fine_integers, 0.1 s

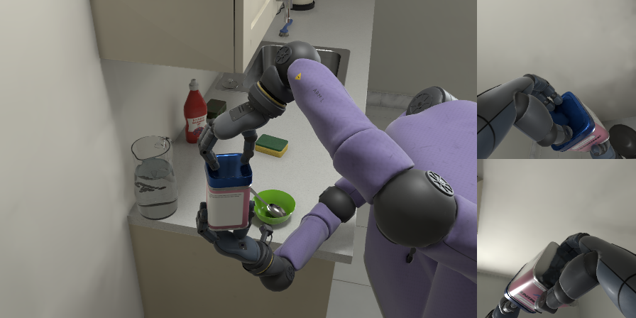R 515 -47 321, 0 0 100, 100 8 0, 70, tips 17 -3 106, 26 82 107, 7 82 107. L 510 -51 435, 4 2 -100, -99 -11 -4, 38, tips 17 -13 106, 26 -67 106, 7 -67 106. Camera 551 641 929, -7 -81 -58, -100 8 0
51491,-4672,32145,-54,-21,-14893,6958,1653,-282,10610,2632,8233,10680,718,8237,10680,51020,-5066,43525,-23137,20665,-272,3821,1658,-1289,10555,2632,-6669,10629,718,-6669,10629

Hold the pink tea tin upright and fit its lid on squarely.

51460,-4683,32743,-44,-22,-14903,5498,1793,2903,10691,2632,5507,10288,718,6612,10588,51069,-5100,42602,-23121,20645,-154,3797,1655,-1397,10477,2632,-6722,10657,718,-6722,10657
